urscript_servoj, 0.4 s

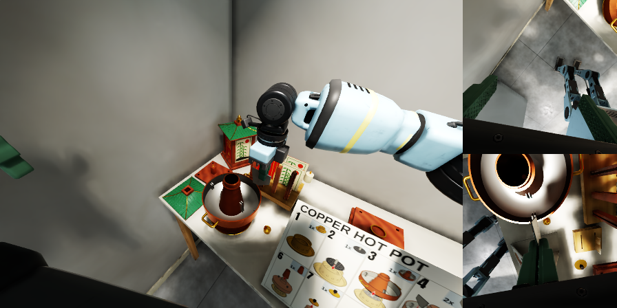R joints 115 13 -88 88 98 -94 11, 470 -11 292, 0 1 -100, 90 -44 0, 1. L joints 43 114 12 123 132 -108 37, 240 400 466, 0 0 -100, 0 -100 0, 110. Torso joints 479. Base. Camera 146 18 613, 77 16 -62, 20 -98 0
servoj([2.0108, 0.2352, -1.5359, 1.5334, 1.7176, -1.6378, 0.1956]) # right
rq_move(253) # right
servoj([0.7493, 1.9975, 0.2067, 2.1495, 2.3057, -1.8764, 0.6389]) # left
rq_move(0) # left
set_torso([0.479])
set_base([0.000, 0.000, 0.0000])

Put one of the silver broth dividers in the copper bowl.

servoj([1.9397, 0.1754, -1.5784, 1.5232, 1.6503, -1.5715, 0.2290]) # right
rq_move(255) # right
servoj([0.7522, 1.9971, 0.2070, 2.1490, 2.3071, -1.8776, 0.6392]) # left
set_base([0.000, 0.000, -0.0002])
